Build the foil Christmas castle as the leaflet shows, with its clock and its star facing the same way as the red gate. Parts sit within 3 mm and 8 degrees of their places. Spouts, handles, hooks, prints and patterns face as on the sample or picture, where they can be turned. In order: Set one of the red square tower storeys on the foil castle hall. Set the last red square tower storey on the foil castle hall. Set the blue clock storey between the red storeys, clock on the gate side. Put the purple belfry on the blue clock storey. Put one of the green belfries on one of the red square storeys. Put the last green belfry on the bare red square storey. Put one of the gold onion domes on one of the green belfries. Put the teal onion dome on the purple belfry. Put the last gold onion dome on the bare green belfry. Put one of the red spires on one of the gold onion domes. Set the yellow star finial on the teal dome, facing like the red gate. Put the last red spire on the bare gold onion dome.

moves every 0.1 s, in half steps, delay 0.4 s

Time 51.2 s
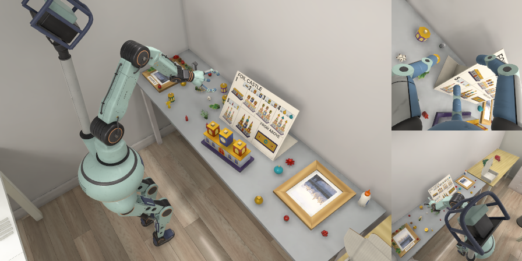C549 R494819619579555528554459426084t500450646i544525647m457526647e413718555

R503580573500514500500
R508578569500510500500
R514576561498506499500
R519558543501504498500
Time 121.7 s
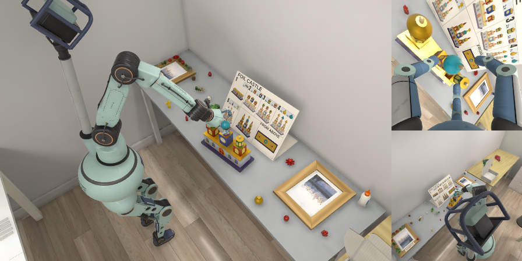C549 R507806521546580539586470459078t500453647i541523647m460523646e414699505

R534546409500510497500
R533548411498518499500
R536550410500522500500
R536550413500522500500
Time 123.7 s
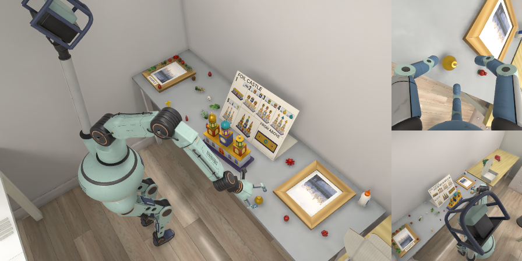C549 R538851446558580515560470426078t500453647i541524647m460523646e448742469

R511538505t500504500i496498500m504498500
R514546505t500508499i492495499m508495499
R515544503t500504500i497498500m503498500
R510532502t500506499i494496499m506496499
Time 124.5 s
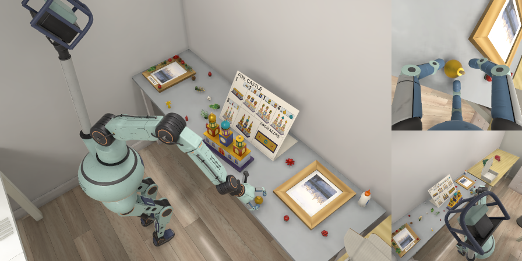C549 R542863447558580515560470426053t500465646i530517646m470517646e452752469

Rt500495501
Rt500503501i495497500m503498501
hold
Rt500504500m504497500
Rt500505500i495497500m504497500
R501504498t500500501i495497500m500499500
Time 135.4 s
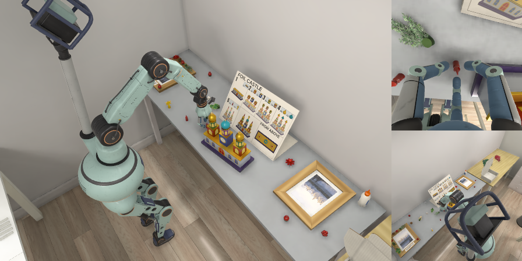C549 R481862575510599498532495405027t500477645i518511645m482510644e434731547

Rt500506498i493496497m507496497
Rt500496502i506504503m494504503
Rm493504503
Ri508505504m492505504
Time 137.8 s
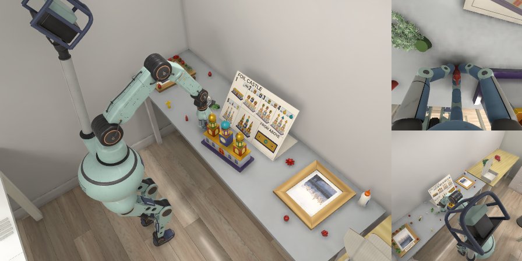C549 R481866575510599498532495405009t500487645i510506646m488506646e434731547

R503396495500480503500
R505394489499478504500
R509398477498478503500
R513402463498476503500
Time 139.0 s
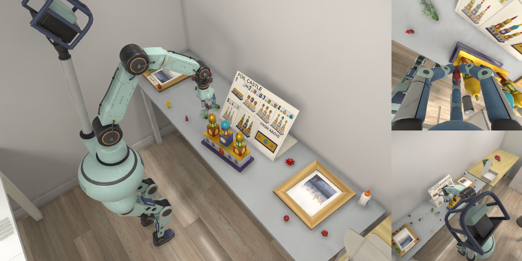C549 R487810558507600499566495425009t500487645i510506646m488506646e415703525

R506506485
R502512497
hold
hold
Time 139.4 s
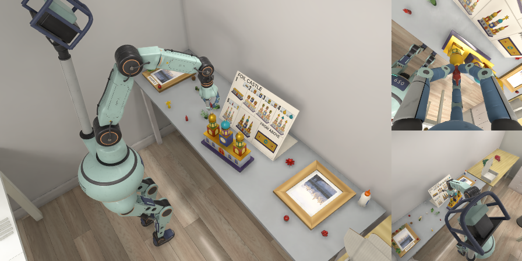C549 R492799547506600500574495433009t500487645i510506646m488506646e413700520

R500500500
hold
R500502500
R497508500502500501500
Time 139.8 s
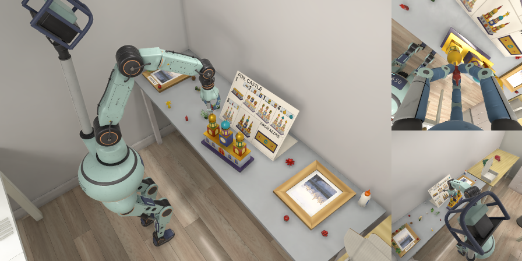C549 R492801545506600500574495433009t500487645i510506646m488506646e414701521

R496514502
R497516500
R500514500
R500514500
R500514500
R500514500
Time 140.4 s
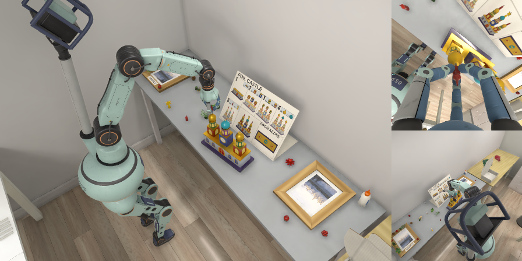C549 R492803546506600500574496433009t500487645i510506646m488506646e415701521

R500516500
R500518500
R500518500
R500514500
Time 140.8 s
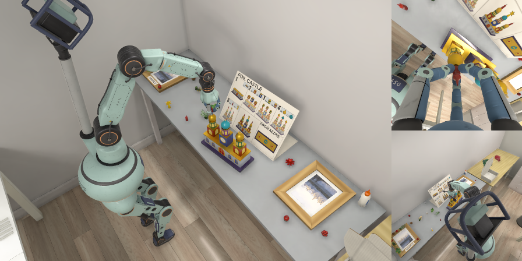C549 R492805546506600500574496433009t500487645i510506646m488506645e415702521

hold
hold
R500504500t500508497i490494495m510494495
R500500500t500500501i499500500m501500500
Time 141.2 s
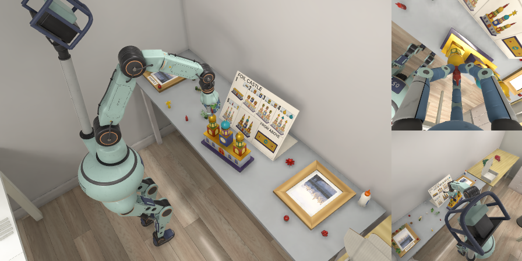C549 R492807546506600500574496433009t500487645i511506646m488507645e416702521

Rt500498500i502501500m498501500
Rt500496499i503502499m497502499
R500498500t500489500i510506500m491505500
R500492500t500476500i523513500m479512500
R500482500t500479501i520511501m482511501
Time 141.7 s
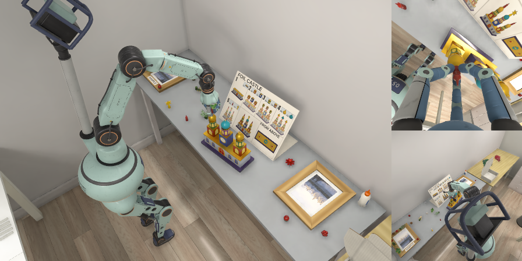C549 R491807546506600500574496433012t500486646i512507646m487507646e416702521

R498474503t500488500i513507500
R490476510i504503500
R478486524500498500500t500499500i501501500
R460506543500494500500
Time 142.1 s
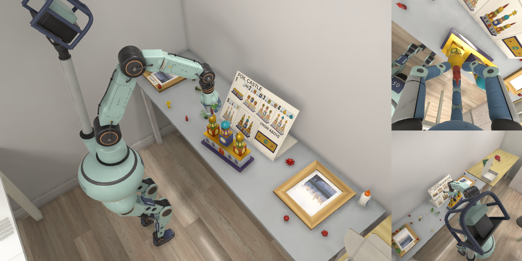C549 R491806546506600500574496433046t500468646i526515646m474515646e415702521

R445526562500490500500
R436538570499486502500
R435544572500482503500
R435548572500480503500
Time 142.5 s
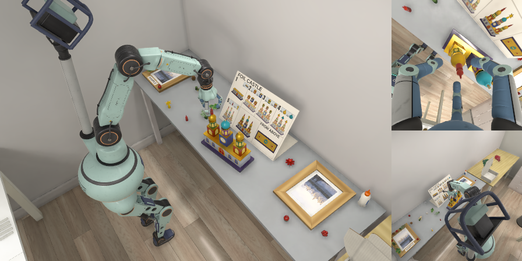C549 R488802549506600500575496434062t500461646i534520646m466520646e411700522

R435548572500480503500
R438548571500480503500
R436550570500480503500
R436550570500482503500
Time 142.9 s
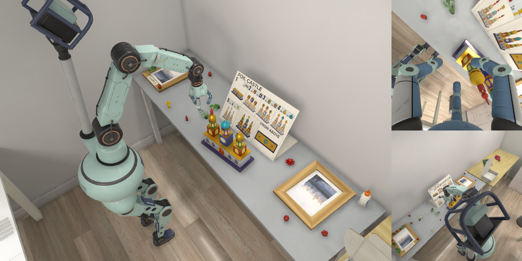C549 R474811565505600500582496443062t500461646i534520646m466520646e409700528

R439550570500482503500
R439552570502480501500
R438552571502480501500
R436552570500480503500
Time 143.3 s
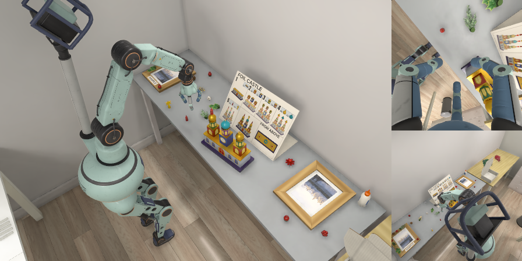C549 R460822580503600500590497456062t500461646i534520646m466520646e409703536

R436552570500480503500
R438552569500482503500
R439552570500482503500
R440552568500482503500
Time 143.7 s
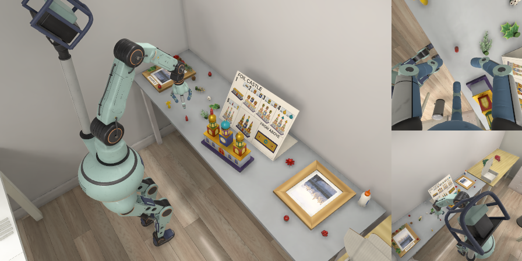C549 R446833596502600500595498469062t500461646i534520646m466520646e408709548

R443550565500484500500
R455538551500490500500
R468526536
R485514519
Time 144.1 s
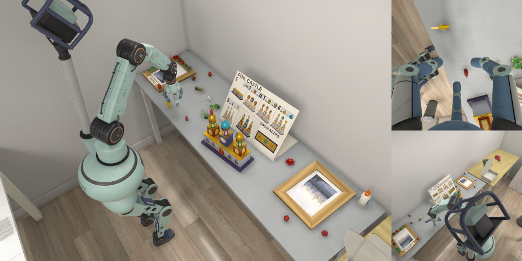C549 R432845611500600500599499483062t500461646i534520646m466520646e406718561

R492508509
hold
R499500502
R500500500
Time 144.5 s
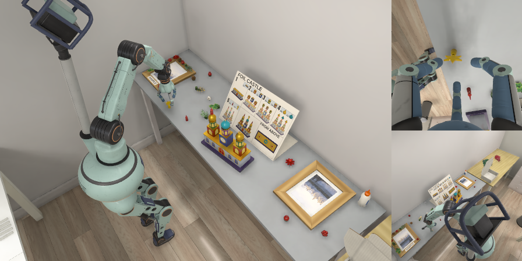C549 R423852621500600499599500489062t500461646i534520646m466520646e404724568

hold
R500502500t500505500i495497500m505497500
R497506500t500501500i498499500m502499500
R496514502t500507499i491495498m509495498
R493528503t500504500i496498500m504498500
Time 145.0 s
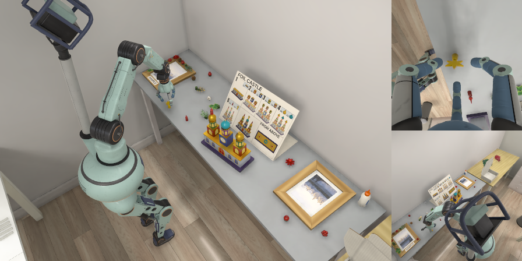C549 R422853622500600500599500489062t500461646i534520646m466520646e403724568

R493540503t500504501i497498501m503498501
R494546501t500503501i498499501m502498501
R497546500t500504500i497498500m503498500
R500534500t500507498i491495497m509495497
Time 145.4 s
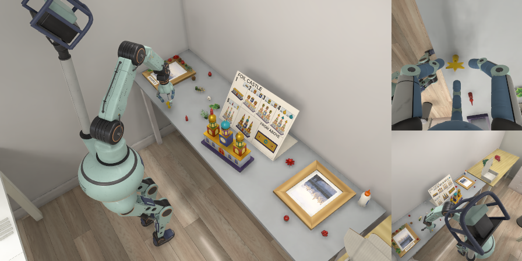C549 R421856622500600500599500489048t500467646i527516646m473516645e404726570

R500520500t500501500i499499500m501500500
Rt500506498i493496498m507496498
R500502500t500499501i503501502m497501502
R500500500m497501501
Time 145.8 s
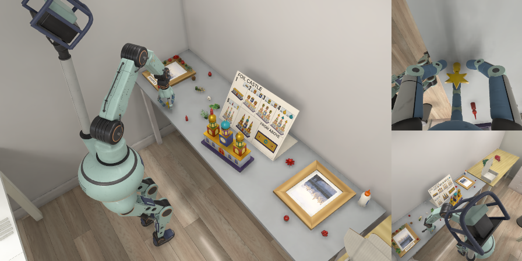C549 R420865622500600500599500489039t500472646i524514646m477514646e405732573

Ri504502501
Rt500504500i496498500m504498500
Rt500505500m504498500
Rt500505500m504498500
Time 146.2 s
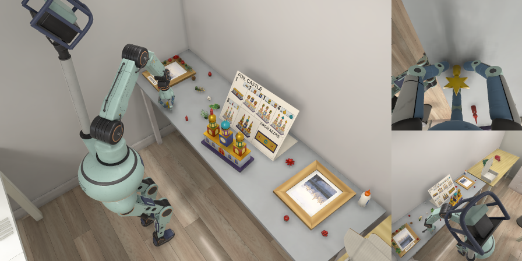C549 R420866622500600500599500489036t500473646i522513646m477513646e405733574

Rt500505500i496498500m504498500
Rt500505500i496498500m504498500
Rt500505500i496498500m504498500
Rt500505500i496498500m504498500
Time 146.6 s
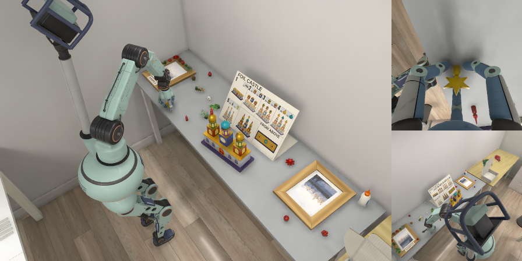C549 R420866622500600500599500489029t500477647i519511646m480511646e405733574

Rt500505500i496498500m504498500
Rt500505500i496498500m504497500
Rt500505500i496497500m504497500
Rt500503498i495497497m505497497
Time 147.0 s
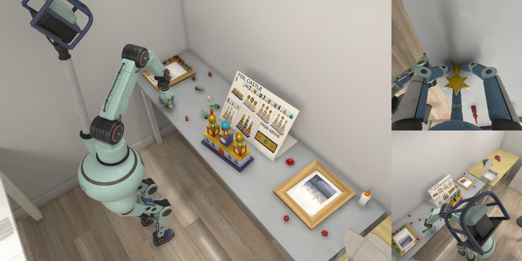C549 R420866622500600500599500489018t500484647i515509647m484509647e405733574

Rt500509494i487493492m513493492
Rt500515490i480489486m520489486
Rt500516491i480489486m521489486
Ri480489487
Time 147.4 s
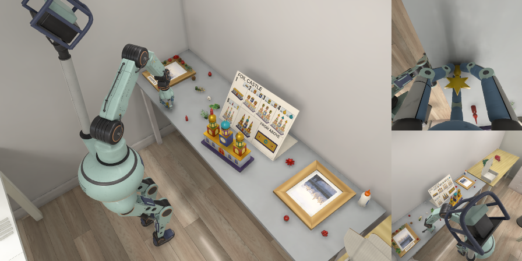C549 R420866622500600500599500489013t500487647i513507647m486508647e405733574

Ri480490487
hold
Ri479491487m520488486
hold
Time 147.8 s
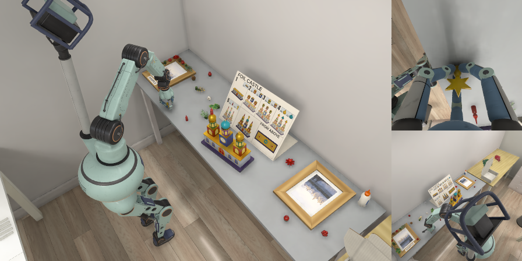C549 R420866622500600500599500489010t500489645i512506645m488507646e405733574

hold
R500496500
R500488500
R500472497
R501456491500498500500
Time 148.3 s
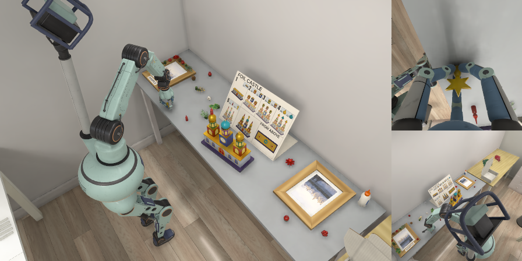C549 R420866622500600500599500489010t500489645i512506645m488507646e405733574

R511434474500494500500
R519422455500488500500i479492487
R523418443500476500500
R523420436497468500500
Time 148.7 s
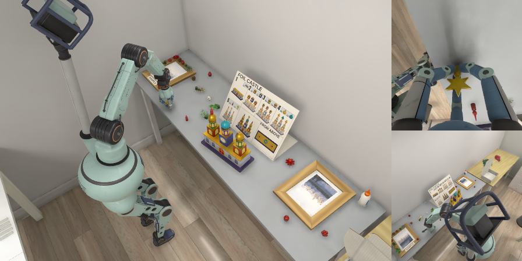C549 R420862622500600500599500489010t500489645i512506645m488507646e404729571

R525422432497464500500
R527424433498462499500
R530428433500462500500
R532434430499462502500
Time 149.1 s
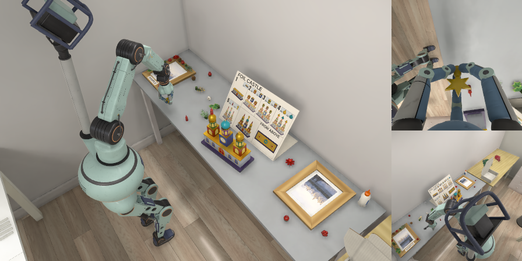C549 R425845612501600501600499503010t500489645i512506645m487507646e403714558

R539438427497462500500
R543442428498462499500
R549446427498462499500
R551452426498462499500
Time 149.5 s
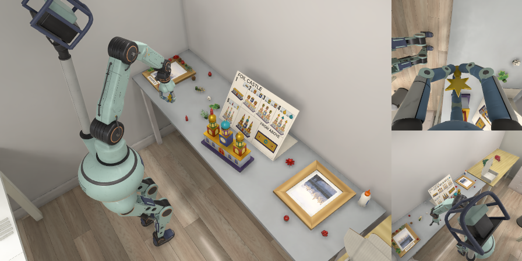C549 R431829597501600501595499530010t500489645i512506645m487507646e401702542

R554458426498462499500t500513493i479492487m521488486
R557460425498462499500
R560464425497462500500
R560468427500462500500
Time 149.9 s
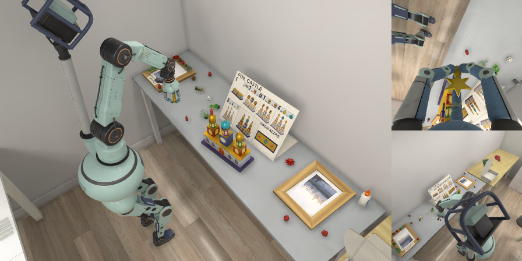C549 R441817581502600501583498556010t500489645i512506645m487507646e398696529

R566470426500462500500
R566472426498464499500
R567474428500462497500
R567476428501462498500
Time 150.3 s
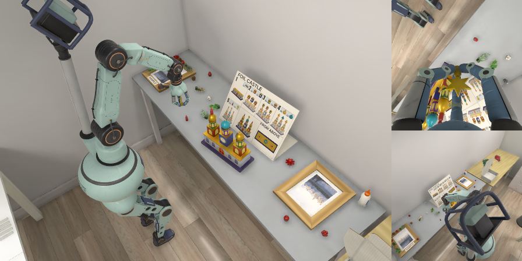C549 R454808564502600501563498578010t500489645i512507645m487507646e397693521

R569476429500462500500
R570476431498462499500i479493487m522489485
R574476432498460499500
R576476433501462498500
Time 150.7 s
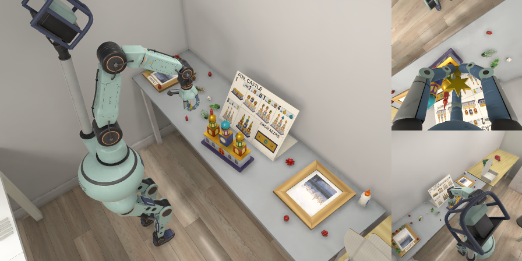C549 R468802548503600503539496592010t500489645i512507645m487507646e400694517

R579476443501464498500
R582476452500466500500
R579482477498474499500
R571494503500484497500
